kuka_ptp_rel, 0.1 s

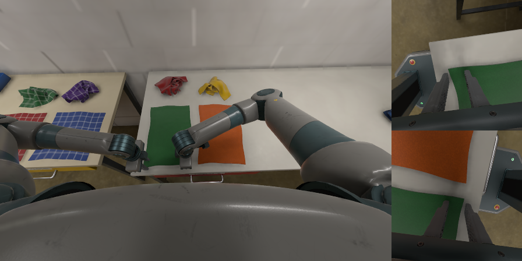R joints 61 8 -109 120 54 -86 26, 308 45 840, 0 0 -100, -100 -5 0, 36. L joints 58 56 -111 139 40 -76 6, 296 257 839, 0 0 -100, 100 5 0, 36. Torso joints 841. Base. Head 0 62. Camera 119 2 1547, 47 0 -88, 0 -100 0

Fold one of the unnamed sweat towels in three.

L: PTP_REL {A1 -0.15, A2 -0.07, A3 -0.04, A4 -0.19, A5 -0.15, A6 0.11, A7 -0.01}
